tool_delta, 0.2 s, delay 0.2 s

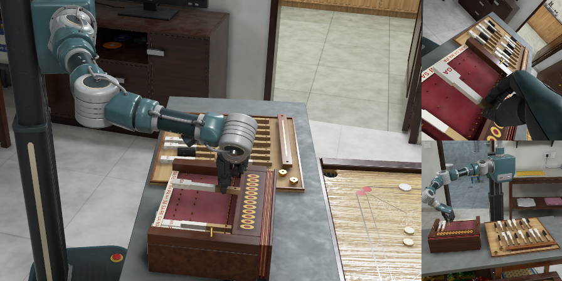R 50 778 1174, -4 100 0, 1 0 100, 7, tips 15 38 126, 21 61 126, 4 59 126, -10 41 66, -21 39 60. Base. Camera 960, 1 49 87, 100 -2 0

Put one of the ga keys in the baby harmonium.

R514460538501501499493t501518494i500492498m500492497r500500500l500501500 B500500500
